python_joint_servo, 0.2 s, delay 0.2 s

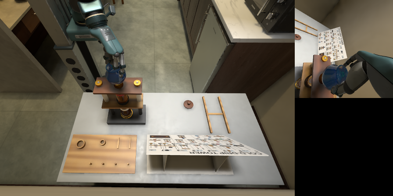R joints 65 14 99 28 -20, 309 -521 408, -16 -14 -98, 66 -75 0, 47, tips 16 4 124, 16 89 126, 6 43 70. Torso joints 637. Base. Camera 425 -889 787, 1 53 -85, 100 -2 -1
arm.servo_j([1.129, 0.248, 1.726, 0.492, -0.349])
arm.gripper.move(0.047)
arm.move_thumb(0.016, 0.004, 0.124)
arm.move_index(0.016, 0.089, 0.126)
arm.move_middle(0.006, 0.043, 0.070)
torso.move(0.637)
base.move(0.000, 0.000, 0.000)

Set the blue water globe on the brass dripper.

arm.gripper.move(0.038)
arm.move_thumb(0.015, 0.010, 0.124)
arm.move_index(0.015, 0.084, 0.126)
arm.move_middle(0.006, 0.043, 0.073)
